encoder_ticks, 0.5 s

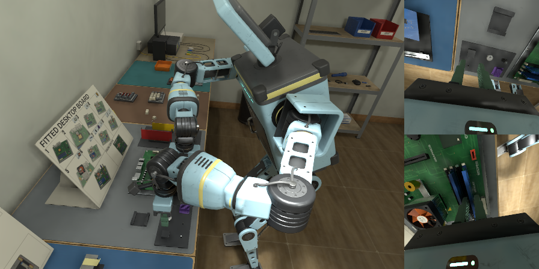R joints 117 -10 -103 81 -87 77 13, 408 136 53, 0 0 -100, -98 20 0, 13. L joints 118 66 -97 104 90 -85 -153, 482 375 95, -1 0 -100, -21 -98 0, 29. Torso joints 416. Base. Camera 492 896 764, -15 -81 -57, -99 14 7
3378,1932,878,2973,1061,2928,2194,13,3392,2793,942,3235,3072,1077,306,29,416,0,0,2048

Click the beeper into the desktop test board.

3448,2072,937,3113,1105,2987,2025,17,3381,2735,960,3303,3067,1069,432,29,417,0,0,2048
